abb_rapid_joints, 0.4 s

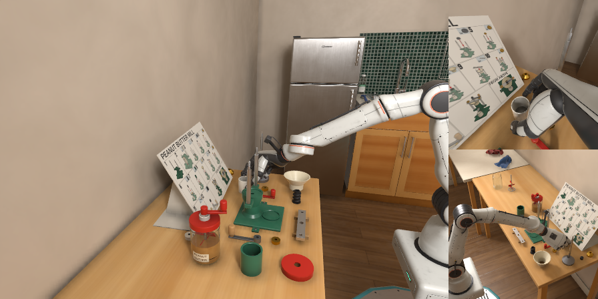R joints 4 14 107 -65 23 118, 766 -79 48, 54 26 -80, 43 -90 -1, 49, tips 21 18 177, 21 115 178, 9 62 106, -14 57 94, -30 55 84. Torso joints 304. Base. Camera 545 945 568, 28 -90 -34, -96 -29 -1
MoveAbsJ [3.8,14.2,107.4,-64.9,22.8,118.1], vmax, fine, tool0;
g_MoveTo 49.2;
Set_thumb [21.3,18.0,176.6];
Set_index [21.5,115.0,178.3];
Set_middle [8.8,62.0,105.8];
Set_ring [-14.0,56.8,94.2];
Set_little [-30.3,55.0,84.4];
Set_torso [304.4];
Set_base [0.0,0.0,0.0];

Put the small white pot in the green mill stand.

MoveAbsJ [3.8,14.2,107.4,-64.8,22.9,118.0], vmax, fine, tool0;
g_MoveTo 40.6;
Set_thumb [21.3,24.0,176.6];
Set_index [21.5,110.0,178.3];
Set_middle [8.8,62.0,105.9];
Set_ring [-14.1,56.9,94.4];
Set_little [-29.9,54.9,84.2];
Set_base [0.0,0.2,0.0];
